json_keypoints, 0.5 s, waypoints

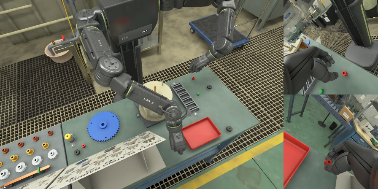R 687 -66 62, 0 0 -100, 98 -20 0, 10, tips 12 27 105, 21 50 106, 5 50 105, -8 34 51, -18 33 46. L 359 267 82, 0 -1 -100, 39 92 0, 24, tips 13 -21 104, 20 -58 106, 5 -58 105, -8 -34 56, -18 -33 50. Base. Camera 837 -281 824, -53 21 -82, 44 90 -6
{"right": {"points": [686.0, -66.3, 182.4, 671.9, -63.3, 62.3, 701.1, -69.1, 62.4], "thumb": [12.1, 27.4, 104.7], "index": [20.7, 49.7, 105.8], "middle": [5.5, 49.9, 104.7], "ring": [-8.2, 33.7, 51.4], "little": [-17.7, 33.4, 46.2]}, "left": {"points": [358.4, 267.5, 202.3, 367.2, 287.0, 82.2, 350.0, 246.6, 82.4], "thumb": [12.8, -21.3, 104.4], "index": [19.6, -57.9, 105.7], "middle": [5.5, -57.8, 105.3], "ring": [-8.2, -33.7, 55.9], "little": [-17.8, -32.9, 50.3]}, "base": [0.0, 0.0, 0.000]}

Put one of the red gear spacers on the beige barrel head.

{"right": {"points": [617.2, 21.8, 269.3, 607.0, 23.4, 149.4, 626.8, 20.8, 149.3], "thumb": [14.1, 35.4, 102.7], "index": [18.7, 43.7, 103.7], "middle": [5.5, 46.9, 103.7], "ring": [-8.2, 34.9, 49.0], "little": [-17.9, 34.8, 43.7]}, "left": {"points": [358.3, 267.7, 202.5, 367.2, 287.3, 82.4, 349.9, 246.6, 82.6], "thumb": [12.9, -21.0, 104.5], "index": [19.6, -57.8, 105.7], "middle": [5.4, -57.9, 105.4], "ring": [-8.3, -33.7, 55.2], "little": [-17.6, -32.9, 50.4]}, "base": [0.1, 0.2, 0.000]}
